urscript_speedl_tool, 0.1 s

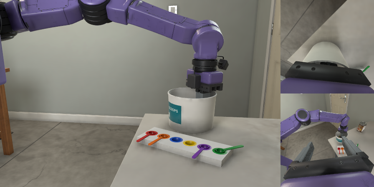R -129 -81 494, 46 38 80, 87 -2 -49, 94. L 172 234 699, -1 100 0, 48 0 -88, 0. Camera 262, 0 24 97, 100 1 0

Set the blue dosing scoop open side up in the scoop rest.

speedl(in_tool([0.000, 0.000, 0.000, 0.00, 0.00, 0.00]), a=5) # right
rq_move(0) # right
speedl(in_tool([-0.013, 0.016, 0.006, 0.00, 0.00, 0.00]), a=5) # left
rq_move(248) # left
